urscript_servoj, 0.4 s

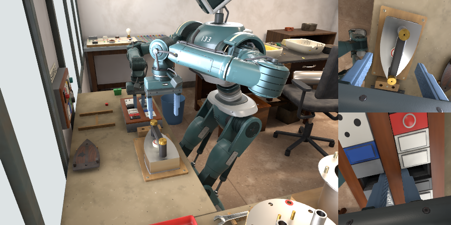R joints 73 33 -85 115 -105 92 -3, 380 -89 48, 2 0 -100, 99 -10 2, 24. L joints 100 66 -87 114 99 -100 -48, 397 297 195, 0 0 -100, 99 -11 0, 75. Torso joints 349. Base. Camera 649 979 560, -33 -83 -45, -93 37 0
servoj([1.2786, 0.5767, -1.4771, 2.0015, -1.8407, 1.6100, -0.0590]) # right
rq_move(199) # right
servoj([1.7431, 1.1601, -1.5125, 1.9970, 1.7215, -1.7403, -0.8325]) # left
rq_move(82) # left
set_torso([0.349])
set_base([0.000, 0.000, 0.0000])

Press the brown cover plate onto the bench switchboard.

servoj([1.2858, 0.5784, -1.4714, 2.0083, -1.8266, 1.6175, -0.0549]) # right
rq_move(218) # right
servoj([1.7467, 1.1599, -1.5102, 1.9965, 1.7247, -1.7443, -0.8321]) # left
set_torso([0.348])
set_base([0.000, 0.000, -0.0001])
